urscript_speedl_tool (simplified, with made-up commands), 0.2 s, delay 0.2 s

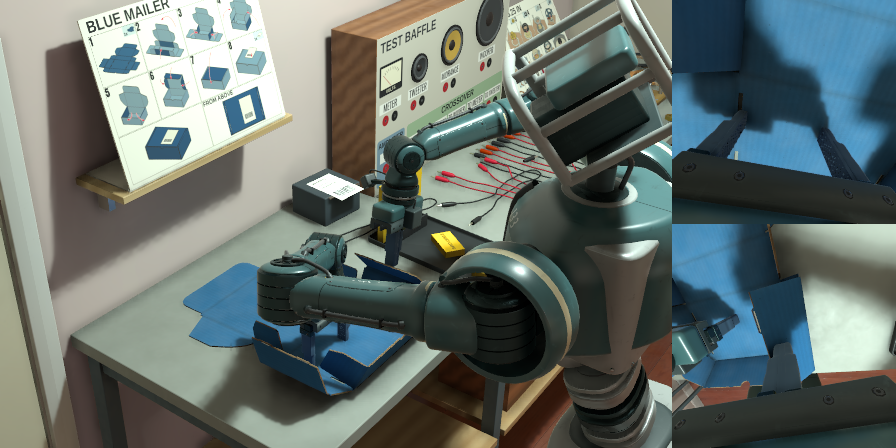R 101 929 1487, -9 99 -14, 58 16 80, 0. L -24 1044 1365, 0 100 0, 61 0 79, 90. Base. Camera 1858, 0 50 87, 100 1 0

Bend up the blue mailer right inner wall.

right: speedl(in_tool([0.011, 0.004, -0.043, -0.12, -0.02, -0.18]), a=5)
right: rq_move(162)
left: speedl(in_tool([0.000, 0.000, 0.000, 0.00, 0.00, 0.00]), a=5)
left: rq_move(46)
set_base([0.000, 0.000, 0.00])
